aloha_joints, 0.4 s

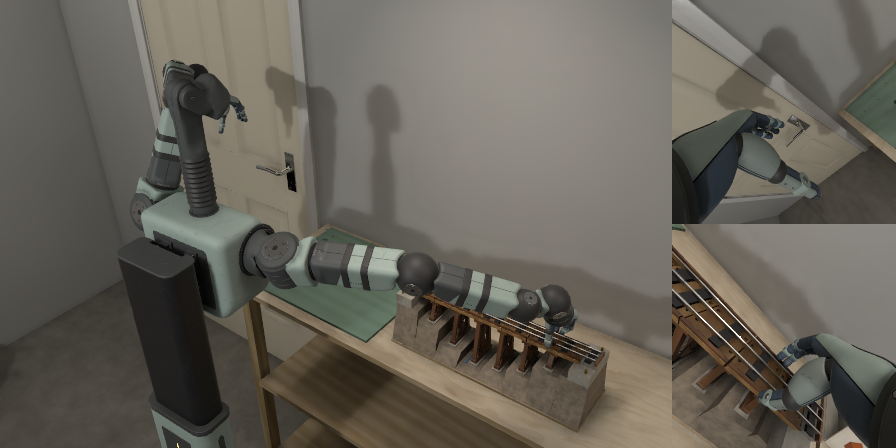R joints 116 72 -7 31 -31 -51 -41, 412 -717 1027, 1 6 -100, 100 -6 1, 47, tips 13 8 104, 20 68 105, 5 68 105, -9 35 52. L joints 161 -13 -54 100 -58 -28 6, 482 326 1309, 0 0 -100, -100 0 0, 81, tips 13 10 103, 18 -89 104, 3 -89 105, -11 -90 102. Torso joints 824. Base. Camera -813 -1076 2092, 67 53 -52, 60 -80 -6
[2.812, -0.233, -0.937, 1.740, -1.006, -0.491, 0.110, 1.00, 0.013, 0.010, 0.103, 0.018, -0.089, 0.104, 0.003, -0.089, 0.105, -0.011, -0.090, 0.102, 2.026, 1.248, -0.130, 0.542, -0.538, -0.895, -0.719, 0.58, 0.013, 0.008, 0.104, 0.020, 0.068, 0.105, 0.005, 0.068, 0.105, -0.009, 0.035, 0.052, 0.824, 0.000, 0.000, 0.000]

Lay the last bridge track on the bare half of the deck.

[2.812, -0.230, -0.937, 1.739, -1.006, -0.492, 0.108, 1.00, 0.013, 0.010, 0.103, 0.018, -0.089, 0.104, 0.003, -0.089, 0.105, -0.011, -0.090, 0.102, 2.205, 1.181, -0.408, 0.620, -0.676, -0.833, -0.573, 0.55, 0.013, 0.011, 0.105, 0.020, 0.067, 0.105, 0.006, 0.069, 0.105, -0.009, 0.034, 0.055, 0.824, 0.000, 0.000, 0.000]
